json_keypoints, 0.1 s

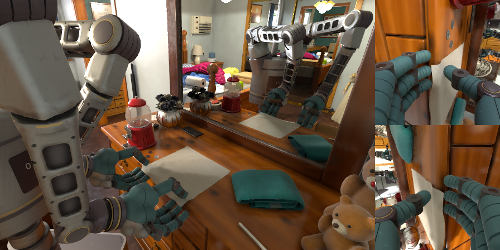R 673 -17 11, 62 64 -46, -33 -33 -89, 28, tips 0 -30 231, 37 26 235, 0 27 234, -37 27 234. L 487 170 11, 61 64 -47, 33 33 88, 26, tips 0 28 231, 37 -26 234, 0 -26 234, -37 -26 234. Camera 748 -547 562, -7 90 -42, 100 7 -1
{"right": {"points": [599.2, -93.4, 66.2, 681.1, -9.1, 32.1, 665.1, -24.8, -10.8], "thumb": [0.0, -29.7, 231.1], "index": [36.8, 25.7, 234.5], "middle": [0.0, 26.9, 234.4], "ring": [-36.8, 27.4, 234.2]}, "left": {"points": [413.4, 93.5, 67.3, 494.3, 177.7, 31.2, 478.9, 162.4, -9.5], "thumb": [0.0, 28.4, 231.3], "index": [36.8, -26.3, 234.2], "middle": [0.0, -26.0, 234.3], "ring": [-36.8, -26.1, 234.4]}}

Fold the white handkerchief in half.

{"right": {"points": [597.1, -95.3, 69.9, 678.5, -11.1, 34.9, 663.1, -26.2, -6.3], "thumb": [0.0, -27.9, 230.5], "index": [36.9, 23.6, 233.9], "middle": [0.0, 25.9, 233.9], "ring": [-36.9, 26.2, 234.2]}, "left": {"points": [410.9, 91.3, 70.8, 491.7, 176.2, 35.5, 475.8, 160.4, -6.5], "thumb": [0.0, 29.3, 231.6], "index": [36.9, -27.0, 234.4], "middle": [0.0, -26.7, 234.5], "ring": [-36.9, -26.7, 234.5]}}
